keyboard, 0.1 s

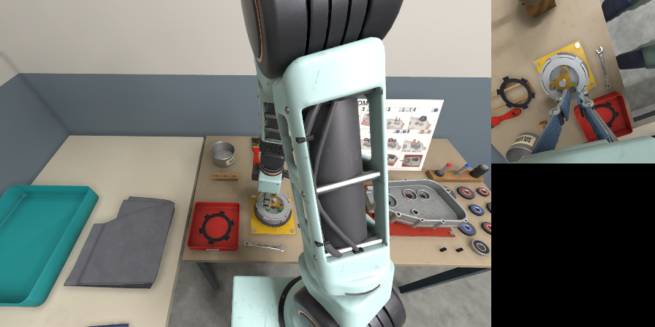R 69 632 357, 0 100 0, -16 0 -99, 16. Base. Camera 752, 0 77 63, 100 0 0

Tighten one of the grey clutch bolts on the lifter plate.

> d1 s2 q13
